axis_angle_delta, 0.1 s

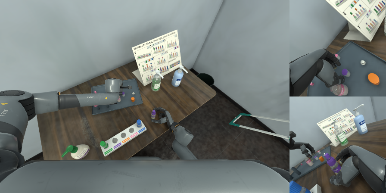R 421 -63 39, 24 88 -40, 97 -26 1, 54, tips 17 12 123, 27 82 125, 6 82 124, -13 40 66. L 597 169 68, 0 0 -100, -99 -17 0, 34, tips 17 -22 124, 26 -72 125, 6 -72 125, -13 -40 66. Base. Head 0 57. Camera 120 0 727, 55 0 -84, 0 -100 0

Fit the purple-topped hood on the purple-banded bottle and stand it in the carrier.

right position: 0.0 0.0 0.0; rotation: 0.01 -0.11 0.99 0.1; gripper: 5.4; thumb: 0.0 0.0 0.0; index: 0.0 0.0 0.0; middle: 0.0 0.0 0.0; ring: 0.0 0.0 0.0
left position: 0.0 0.0 0.0; rotation: 0.51 -0.44 -0.74 0.1; gripper: 3.4; thumb: 0.0 0.0 0.0; index: 0.0 0.0 0.0; middle: 0.0 0.0 0.0; ring: 0.0 -0.1 -0.1
base: 0.0 0.0 0.0
